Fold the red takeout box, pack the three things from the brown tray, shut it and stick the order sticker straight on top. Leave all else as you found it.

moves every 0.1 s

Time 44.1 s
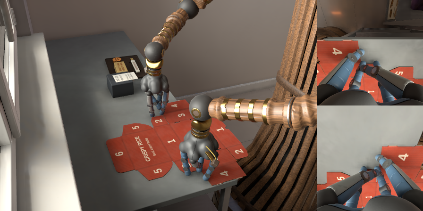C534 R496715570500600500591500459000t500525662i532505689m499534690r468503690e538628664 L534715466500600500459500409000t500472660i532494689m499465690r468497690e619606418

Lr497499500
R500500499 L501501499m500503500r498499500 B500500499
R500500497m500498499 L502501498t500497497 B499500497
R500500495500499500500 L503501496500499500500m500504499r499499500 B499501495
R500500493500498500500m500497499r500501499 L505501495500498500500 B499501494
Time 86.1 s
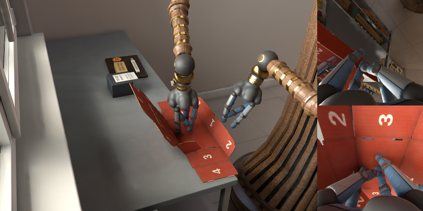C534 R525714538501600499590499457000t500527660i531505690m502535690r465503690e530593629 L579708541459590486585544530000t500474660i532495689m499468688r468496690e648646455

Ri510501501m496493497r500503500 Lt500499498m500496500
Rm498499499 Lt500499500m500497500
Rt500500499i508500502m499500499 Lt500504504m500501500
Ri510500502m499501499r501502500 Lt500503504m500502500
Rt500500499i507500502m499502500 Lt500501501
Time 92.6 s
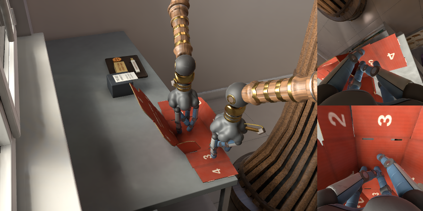C534 R526714538500600501590500456000t500527661i536507690m499533688r469503690e530592628 L561710491495598517551517416000t500473661i532495689m499465690r468496690e627584418

Ri497495500m500498500
Rt500503497i496495500r495505501 L500500501m500503499
R502511501t500500499i495495499 L502497497
R503511500499499500500i494494499m500495499 L506489490m500502499
R504511498499498500500t500503497i495494499r493505501 L512480482502497500500e520482486
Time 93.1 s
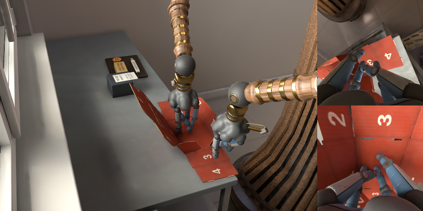C534 R526714538500600501590500456000t500526661i535506690m499532689r469502690e530592628 L563707488494598517551517416000t500473661i532495689m499465690r468496690e629582416

R506511495499497500500i493494499m500499499 L518473476506490500500e539480479
R507511493499496500500t500502498r492507501 L522468471511484500500m500499500e557483476
R508511493499496500500i494496499r494508501 L524466471515479499500t500499499m500499501
R507511495499497500500i497497499m500497500r494509501 L525466473517477498500m500503500
R506511497499497500500t500501499i497497499m500498500 L524466474518477497500
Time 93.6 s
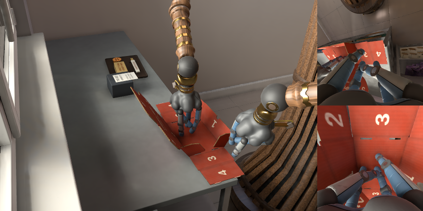C534 R528714534500600500592500461000t500527660i533503690m499533689r466502690e530593625 L575688472486592537577533445000t500473661i532495689m499464690r468496690e661573405

R505511499t500502499i497499499m500497500r495509500 L521469477517479497500t500496497m500504499
Ri495499498m500495499r495508500 L516476482514484497500
Ri494500498r497507500 L511485489510490497500t500498498e529502501
Ri495500499m500499499r499505500 L504493496t500500499m500502500
Rt500500499i495501499 Lt500499499
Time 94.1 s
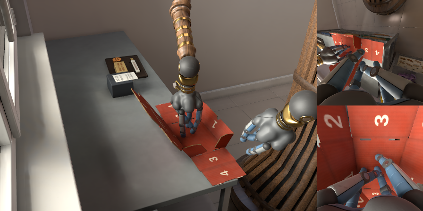C534 R528714533499600499592500462000t500528660i531503689m499534689r464506690e530593625 L581679466481585549587538469000t500472660i532495689m499463690r468496690e684572404

Rr501504499 Lm500503500
Rt500498502i496501499m500499500r502503499 Lt500499499m500505499
Rt500498503r503502499 Lt500504503i503500501m500502499r497500500
Rt500498502i496501499r502501500 Lt500530519i521501502m500484501r479501502
Rt500502499m500498500r502501500 Lt500567529i545503500m500455498r457502500
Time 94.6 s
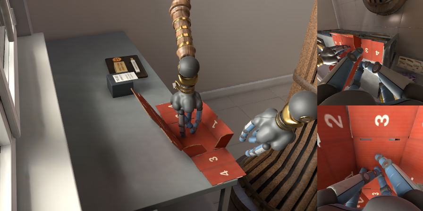C534 R528714533499600499592500462000t500526662i532503690m499534689r464506690e530593625 L581679466481585549587537469017t500492674i543495691m499455691r456497691e684572404

Rt500504497i496502499r503500500 Lt500599521i565504491m500443494r435503492
Rt500502498r505500499 Lt500597501i558504488m501449490r442503488
Rt500502498i496503499 Li537502489m501464489r463502489
Rt500500501m500498500r506499499
Rt500501499i495504498 Lt500514494r494500497
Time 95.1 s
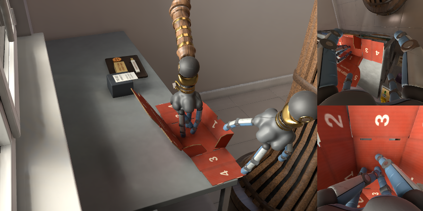C534 R528714533500600499593500462000t500527661i532503690m499534689r465506690e530593625 L581679466481585549587537469190t500602682i609500680m500392680r392500680e684572404

Rt500502498r507498498 Lt500509496
Rt500503497 L500501501500499500500t500500497i495500499m500504499r504500499
Ri495505498 L501504500501499501500t500490499i489500500m500510500r510500500
Rt500502498i494505498r508497498 L503508500502499501500t500487500i489500500m500511500r511500500
Ri493505498r509497498 L504510500502498501500t500491500i489500500m500511500r511500500
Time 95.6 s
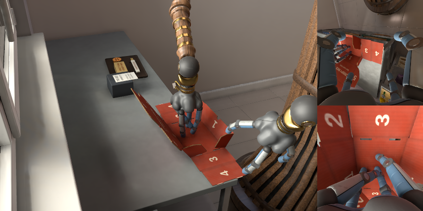C534 R528714533500600499593500462000t500527661i532504689m500534689r465505690e530593625 L582682465479584551588539471174t500596679i598500679m500402679r402500679e686575404

Ri492506498m499497500 L503512500502497502500t500494500i490500500m500511500r511500500
Rt500502499i492506498m499497500r510496498 L504515499503497503500t500496500i490500500m500511500r511500500
Ri493506498 L505517498504497503500t500495500i490500500m500511500r511500500
Rt500504496i501500501m498498500r509497498 L505518499504496503500t500494500i490500500m500511500r511500500e514522508
Rt500503497i505497502r509497497 L505519499503496503500t500493500i490500500m500511500r511500500e513520508
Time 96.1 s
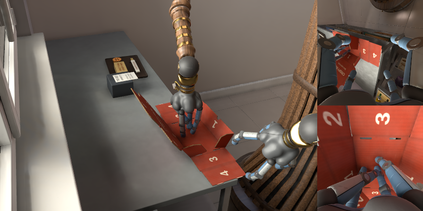C534 R529714533500600498593499462000t500526662i526509688m501532690r467504690e530593626 L584690464473579554587544479151t500588679i584500679m500418679r417500679e694585408

Ri505496501m497499500 L506519499504496502500t500492500i489500500m500511500r511500500e514523510
Rt500501498i503496501m498500500r499501500 L506520499504496502500t500491500i489500500m500511500r511500500e514525511
Rt500501499i505496501r494502502 L506520498504496503500t500491500i489500500m500512500r511500500e514525512
Rt500503496i508496502m498501499r493502502 L505519498504497503500t500491500i489500500m500512500r512500500
Rt500505495i509496502r496501501 L505519498504497503500t500492500i488500500m500512500r512500500
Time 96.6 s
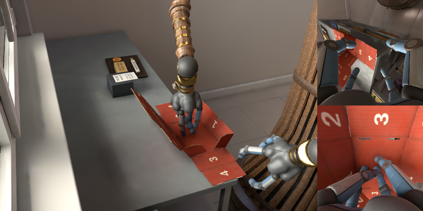C534 R529715533502600499592498462000t500526662i526507688m499532689r473502688e530594625 L587702463464572559585551489116t500573679i566500679m500437679r436500679e702599414

Rt500505495i509496502r495502501 L505519499504496502500t500490500i488500500m500512500r512500500
Rt500502498i510495503m499500500r494502502 L506519499504496502500t500488500i487500500m500513500r513500500
Ri512495503m499499500 L506520499504497502500t500488500i487500500m500513500r513500500
R500509503r492502502 L505520498504497502500t500488500i487500500m500512500r512500500
Ri513494503m499498500 L504519497503498502500t500487500i494500500m500506500r506500500e503518512
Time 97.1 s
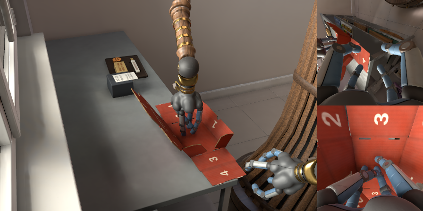C534 R529715533501600499592499462000t500526661i527507688m499532688r473502688e530593625 L589713462457565563583555500080t500555679i546500680m500455679r455500679e709612423

Rr492503502 L504518497t500487499i494500499m500504499r504500499
Rm499500500r489503502 L504518496t500498499i495500499m500504499r505500499
Ri513494503m499499500r488503502 L503517496t500493497i484500495m500514495r515500495
L503514496t500496500i499500500m499500500r501500500
Ri513495503m499499500 L503512497t500498501m500496501r496500501
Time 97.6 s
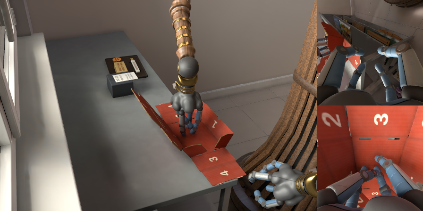C534 R529715533501600499592499462000t500526661i529505688m499532689r471503688e530593625 L591722459457565563583556500061t500543678i537500677m500463677r463500677e708619427

Rm499498499r490503502 L502510498t500499501
Ri514495503m499497499 L502508498t500496499i494500498m500506498r506500498
Rm499496499 L500510503t500499500i501500500m500499500r499500500
Rm499495499 L497517511t500500501m500498501r498500501e491509504
Ri514495504m500501500 L494521521e488512506
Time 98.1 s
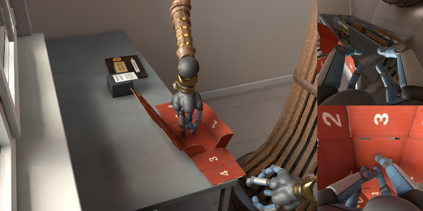C534 R529714533500600499592499462000t500526661i529505688m499532689r469504689e530593625 L591730462457565563583555500063t500542679i541500678m500459678r459500678e706623430

Ri515495504m500501500r493502502 L490518529e488513507
Ri516494504r493502502 L489506528e490506502
Ri518494503m500499499r493502502 L491485516e496493492
Rr490502502 L493470506499501500500e499482485
Rt500502498r489502502 L494466503498503500500
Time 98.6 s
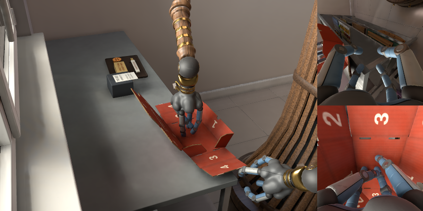C534 R529714533500600500592500462000t500527660i530505689m499533688r469504689e530593624 L586725471458566563583555498064t500542679i542500678m500458679r458500679e703622428

Ri519495503m500501500 L493466504497503499500
Rm500500501 L490467506496503498500m501499500
Rt500502499i519495504m500501501r489502503 L486469507496505498500
Rt500502499i518495504m500499500 L481472507498506499500e472480482
Rr488501503 L476476506500507499500e469488488
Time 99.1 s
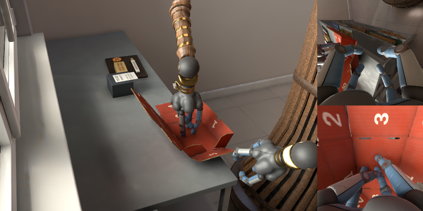C534 R529714533500600499592500462000t500528660i529505689m499535689r469504689e530593625 L580710473464570561584553489064t500542679i542500678m500459679r458500679e695608417

Rt500501499i521495503m500498500 L473480505501507500500m501498501e469497494
Rt500500501i525495503m500498500r486501502 L472482508502506500500
Rt500499501i521496503m500498500r494501501 L473482512502504500500m501497501
Rr489501502 L476483515501502499500
Rt500502499i517498502r498501500 L479484520501502499500m500498500
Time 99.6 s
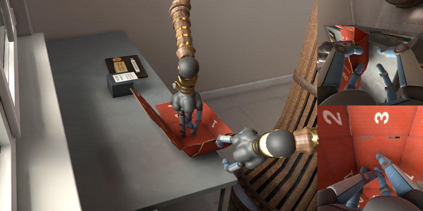C534 R529714533500600500592500462000t500528661i536503691m499535689r466504690e530593624 L564699479472569567584551482065t500542679i542500678m501457679r458500679e678606414

Rt500501500i519498502r495501501 L481485524e473494497
Ri517499502r490501501 L483488528499500499500e473490496
Rt500501499 L486492531497500499500e472490497
Ri517500502 L487495533496500499500
Rt500501499r492501501 L488497531495500498500
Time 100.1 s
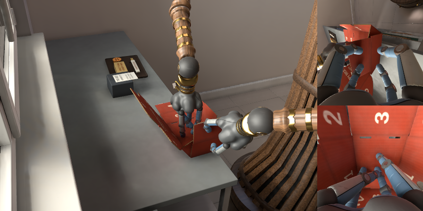C534 R529714533500600500592500462000t500528660i536503691m499535689r465504690e530593624 L556694495474572564585549479065t500542679i542500678m500457679r458500679e663601412

Ri517500502 L489498529495500498500
Ri517501502 L492499522496500499500
L497500511
Ri516501501r493500502 L502500498501500500500e502501500
L507501484503500501500e517506499
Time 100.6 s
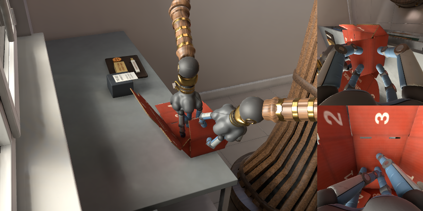C534 R528714533500600500593500462000t500528660i536504690m499535689r465505690e530593624 L554694500475575562586547478065t500542679i542500678m500457679r458500679e654597412

Ri512501501r495499501 L513503471504500502500
Ri512501501r493499501 L518505462505500502500
Ri505502501r495499501 L523509459505500502500m500500501e545520505
Ri504502501r496499501 L528516462502499503500e541515505
Ri507502502r497499501 L527515465499498501500m500501500e533505502
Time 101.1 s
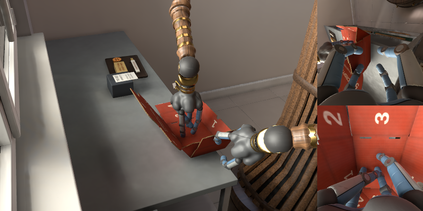C534 R529714533500600500593500462000t500528660i536504690m499535689r465504691e530593625 L566699479471569566583552482066t500542679i542500678m500457680r458500679e676605413

Ri507503502r495499501 L521504463496499499500e521491497
Ri507503502r494499501 L511487465493501497500e505474489
Rr496498500 L499469474491502494500e486455481
Ri507503501r497498500 L490460492488502492500
Ri508504501r498498500 L485459516484501492500
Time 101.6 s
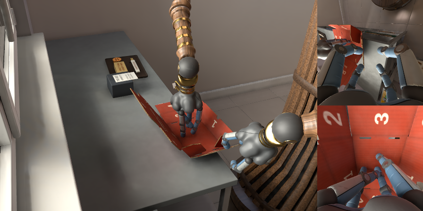C534 R529714533500600501593500462000t500528660i534504690m499535689r466504690e530593624 L569689465477580556587543475065t500542679i542500678m500457679r458500679e676587407

Rr495499500 L485465530484500493500
Ri506504501m500497499 L489472528488500495500
Ri506504501r495500501 L494482519492500497500e468470501
Rt500502498i505504501m501495500r494500501 L498492508e484485501
Rm501495500r494500500 Le495499501
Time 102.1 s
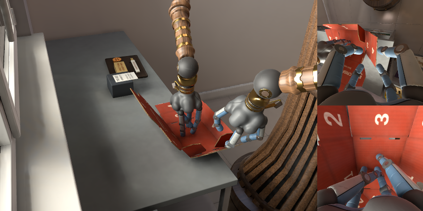C534 R528714533501600501593500462000t500528660i534505690m499535689r469503690e530593624 L564677476484591538590530467065t500542679i542500678m500457679r458500679e656564404

Rm500496500r494500500
Rt500502498i506504501r493500501
R503510502499500501500t500502498i504504500m500497499r495500501
Rt500501498r496500501
Rt500501499r498500500 L500499502
